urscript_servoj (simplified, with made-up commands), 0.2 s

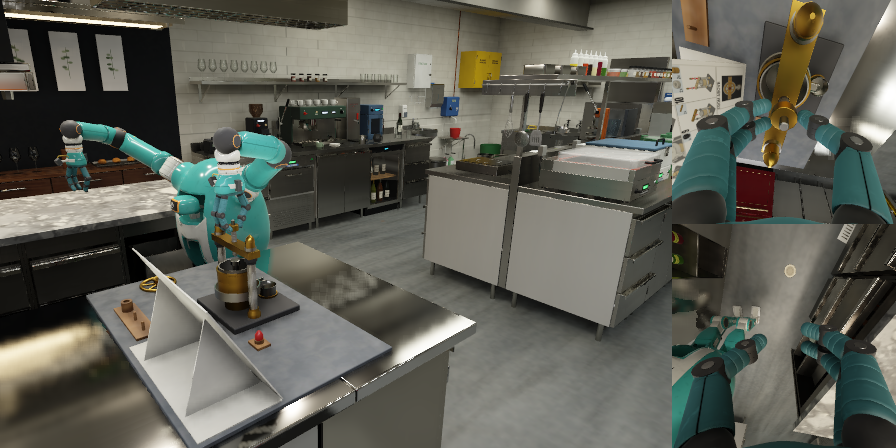R joints 133 97 -104 105 117 -100 113, 364 -382 257, -1 -1 -100, 16 -99 0, 37, tips 0 -28 145, 12 26 147, -12 27 147. L joints 138 90 -126 61 -66 102 166, 410 577 284, 0 1 -100, -100 6 0, 28, tips 0 23 145, 12 -22 146, -12 -21 147. Torso joints 487. Base. Camera 1219 1501 658, -78 -55 -30, -58 82 0
right: servoj([2.3185, 1.6856, -1.8223, 1.8320, 2.0443, -1.7530, 1.9740])
right: rq_move(179)
right: set_thumb([0.000, -0.028, 0.145])
right: set_index([0.012, 0.026, 0.147])
right: set_middle([-0.012, 0.027, 0.147])
left: servoj([2.4026, 1.5714, -2.1964, 1.0579, -1.1445, 1.7807, 2.9048])
left: rq_move(199)
left: set_thumb([0.000, 0.023, 0.145])
left: set_index([0.012, -0.022, 0.146])
left: set_middle([-0.012, -0.021, 0.147])
set_torso([0.487])
set_base([0.000, 0.000, 0.0000])

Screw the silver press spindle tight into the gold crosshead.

left: servoj([2.4022, 1.5712, -2.1964, 1.0574, -1.1444, 1.7806, 2.9035])
left: rq_move(212)
left: set_thumb([0.000, 0.022, 0.145])
left: set_index([0.012, -0.018, 0.146])
left: set_middle([-0.012, -0.016, 0.147])
